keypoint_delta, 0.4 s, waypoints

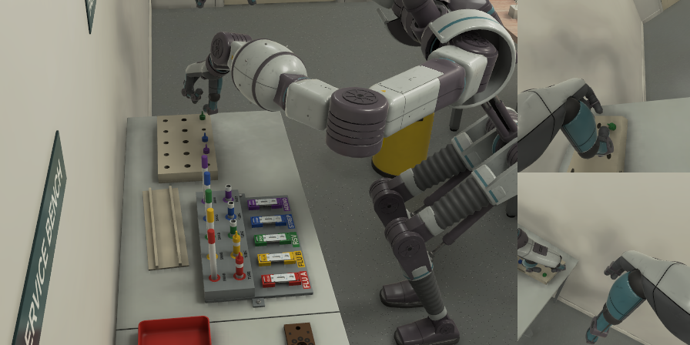R -82 732 1902, 0 100 0, -99 0 -11, 119, tips 21 -14 152, 30 130 154, 6 130 155. L -148 952 1691, -15 99 -4, 65 7 -76, 18, tips 24 -31 133, 25 -85 135, 9 -54 92. Camera 1014, 1 57 82, 100 -1 0

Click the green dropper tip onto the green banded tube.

R501500500t500500500i500500500m500500500 L501514498496499503501500496t500497500i500502500m500500500
